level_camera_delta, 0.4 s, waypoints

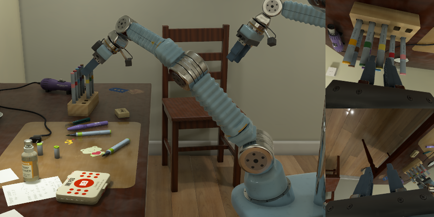R 257 355 1697, -54 84 13, -58 -26 -77, 34. L -276 409 1718, -70 71 8, -11 0 -99, 23. Camera 555, 0 31 95, 100 0 0

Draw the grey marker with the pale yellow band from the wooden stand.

R500500500 L500500500500500500477
